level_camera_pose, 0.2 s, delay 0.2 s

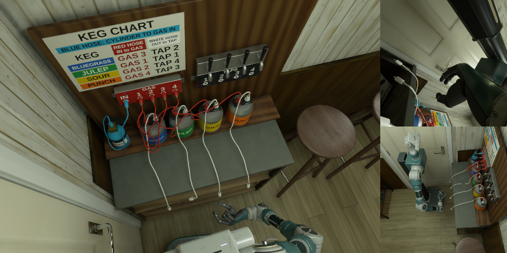R 134 1290 168, -84 -18 52, -49 -17 -85, 31, tips 15 24 124, 24 70 126, 6 70 125, -10 40 66, -22 39 59. Base. Camera 2057, 0 91 42, 100 0 0
R533823292416482552451483415031t500500500i500500500m500500500r500500500l500500500 B500500500

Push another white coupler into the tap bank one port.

R518841297419502558445464425031
